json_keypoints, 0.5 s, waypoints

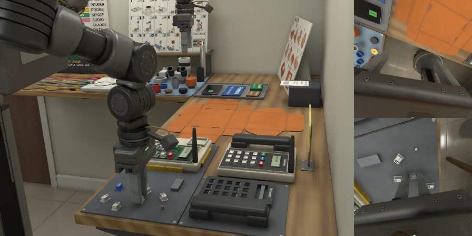R 477 -315 823, 0 0 -100, -15 -99 0, 20. L 494 396 1029, 0 0 -100, 0 -100 0, 110. Base. Camera 691 -1047 1240, -16 94 -31, 99 15 -5
{"right": {"points": [477.4, -314.4, 943.1, 480.2, -294.8, 823.1, 474.3, -334.5, 823.2]}, "left": {"points": [494.1, 395.7, 1149.3, 494.1, 330.7, 1029.3, 494.2, 460.7, 1029.3]}, "base": [0.0, 0.0, 0.000]}

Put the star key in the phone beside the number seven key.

{"right": {"points": [477.1, -313.7, 948.9, 479.4, -297.9, 828.9, 474.6, -329.9, 828.9]}, "left": {"points": [494.4, 395.8, 1149.1, 494.4, 330.8, 1029.1, 494.4, 460.8, 1029.1]}}
